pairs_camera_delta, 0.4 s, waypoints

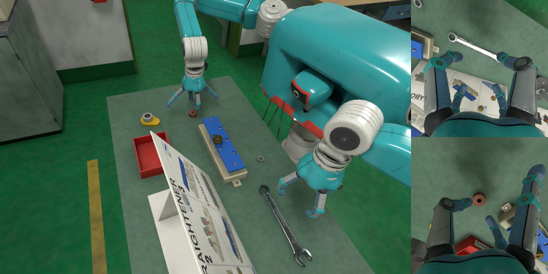R -45 -128 880, -6 65 75, 35 72 -60, 38, tips 0 -26 123, 92 0 112, 0 26 123, -96 0 109. L 221 125 534, -5 66 75, 100 4 3, 80, tips 0 47 123, 46 0 123, 0 -47 123, -47 0 123. Base. Camera 640, 5 -66 -75

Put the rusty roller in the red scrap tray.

R: position x=-3 y=+27 z=+31 rotation rx=-0.7 ry=-0.2 rz=+0.1 grip=-8 thumb thumb_x=+0 thumb_y=+6 thumb_z=+1 index index_x=+4 index_y=+0 index_z=-4 middle middle_x=+0 middle_y=-5 middle_z=+0 ring ring_x=+1 ring_y=+0 ring_z=+0 | L: position x=+0 y=+0 z=+0 grip=+1 thumb thumb_x=+0 thumb_y=+0 thumb_z=+0 index index_x=+0 index_y=+0 index_z=+0 middle middle_x=+0 middle_y=+0 middle_z=+0 ring ring_x=+0 ring_y=+0 ring_z=+0 | base forward=+0 left=+0 turn_left=+0.0
